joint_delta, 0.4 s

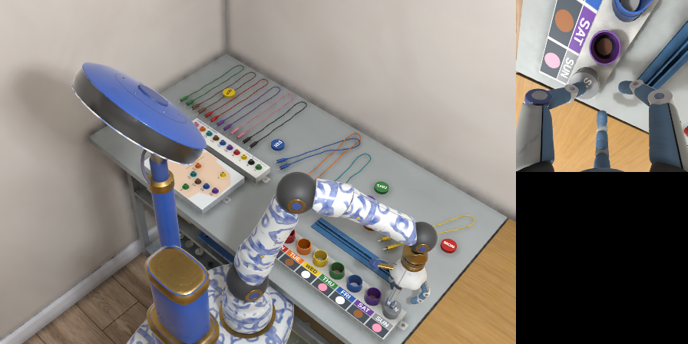R joints 28 14 -25 104 5 64 -54, 321 -313 60, -4 0 -100, 100 0 -4, 55, tips 0 -35 144, 31 18 146, -31 18 146. Torso joints 347. Base. Camera -616 -625 1487, 52 46 -73, 68 -74 2

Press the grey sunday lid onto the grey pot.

R507489502497513508489503t500497504i500500500m500500500 T499 B500500500
